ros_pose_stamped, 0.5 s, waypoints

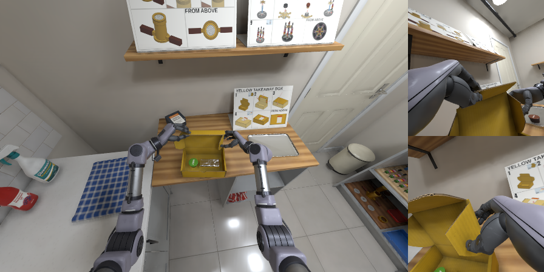R 708 -103 165, 15 84 -52, 98 -7 18, 46, tips 14 17 124, 23 77 126, 5 78 125, -14 78 122, -35 78 109. L 673 82 265, 33 -82 -46, -58 22 -79, 0, tips 15 -40 124, 21 -53 126, 5 -53 125, -11 -52 122, -28 -49 109. Base. Head 0 50. Camera 237 0 766, 64 0 -77, 0 -100 0
right_pose: {position: {x: 0.7078, y: -0.1029, z: 0.1645}, orientation: {x: -0.605, y: -0.626, z: -0.409, w: 0.273}}
right_gripper: {position: 0.0458}
right_thumb: {thumb_x: 0.0141, thumb_y: 0.0167, thumb_z: 0.1242}
right_index: {index_x: 0.0232, index_y: 0.0774, index_z: 0.1257}
right_middle: {middle_x: 0.0050, middle_y: 0.0775, middle_z: 0.1254}
right_ring: {ring_x: -0.0135, ring_y: 0.0779, ring_z: 0.1215}
right_little: {little_x: -0.0346, little_y: 0.0781, little_z: 0.1091}
left_pose: {position: {x: 0.6734, y: 0.0819, z: 0.2646}, orientation: {x: 0.354, y: -0.779, z: 0.517, w: 0.024}}
left_gripper: {position: 0.0000}
left_thumb: {thumb_x: 0.0148, thumb_y: -0.0402, thumb_z: 0.1243}
left_index: {index_x: 0.0209, index_y: -0.0530, index_z: 0.1261}
left_middle: {middle_x: 0.0050, middle_y: -0.0533, middle_z: 0.1246}
left_ring: {ring_x: -0.0112, ring_y: -0.0518, ring_z: 0.1217}
left_little: {little_x: -0.0284, little_y: -0.0489, little_z: 0.1093}
base: {forward: 0.0000, left: 0.0000, turn_left: 0.000}
head: {pan: 0.002, tilt: 0.873}

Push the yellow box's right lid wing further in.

right_pose: {position: {x: 0.7095, y: -0.0814, z: 0.1627}, orientation: {x: -0.605, y: -0.625, z: -0.410, w: 0.274}}
right_gripper: {position: 0.0249}
right_thumb: {thumb_x: 0.0160, thumb_y: 0.0293, thumb_z: 0.1224}
right_index: {index_x: 0.0226, index_y: 0.0670, index_z: 0.1247}
right_middle: {middle_x: 0.0050, middle_y: 0.0705, middle_z: 0.1245}
right_ring: {ring_x: -0.0122, ring_y: 0.0677, ring_z: 0.1216}
right_little: {little_x: -0.0328, little_y: 0.0684, little_z: 0.1091}
left_pose: {position: {x: 0.6734, y: 0.0817, z: 0.2639}, orientation: {x: 0.354, y: -0.780, z: 0.515, w: 0.024}}
left_thumb: {thumb_x: 0.0187, thumb_y: -0.0674, thumb_z: 0.1113}
left_index: {index_x: 0.0199, index_y: -0.0349, index_z: 0.1180}
left_middle: {middle_x: 0.0050, middle_y: -0.0476, middle_z: 0.1218}
left_ring: {ring_x: -0.0112, ring_y: -0.0458, ring_z: 0.1187}
left_little: {little_x: -0.0282, little_y: -0.0487, little_z: 0.1092}
base: {forward: 0.0000, left: 0.0001, turn_left: 0.000}
